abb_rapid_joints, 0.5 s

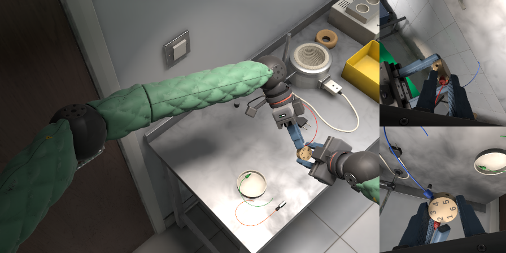R joints 32 72 -59 111 -113 27 -32, 708 -400 184, 56 45 -70, -82 45 -36, 39. L joints 70 -8 -93 50 121 -74 137, 733 -379 206, -55 -44 -71, 83 -17 -54, 17. Torso joints 927. Camera 158 -187 1190, 52 9 -85, 8 -100 -6
T_ROB_R: MoveAbsJ [32.0,72.5,-59.0,111.1,-113.1,26.7,-32.2], vmax, fine, tool0;
T_ROB_R: g_MoveTo 39.3;
T_ROB_L: MoveAbsJ [70.3,-8.4,-92.6,50.3,120.8,-74.3,136.9], vmax, fine, tool0;
T_ROB_L: g_MoveTo 16.8;
Set_torso [926.6];

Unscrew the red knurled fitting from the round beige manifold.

T_ROB_R: MoveAbsJ [32.0,72.3,-59.0,111.0,-113.0,26.9,-32.4], vmax, fine, tool0;
T_ROB_R: g_MoveTo 29.2;
T_ROB_L: MoveAbsJ [64.1,-8.7,-80.2,50.2,107.2,-80.1,76.7], vmax, fine, tool0;
T_ROB_L: g_MoveTo 16.4;
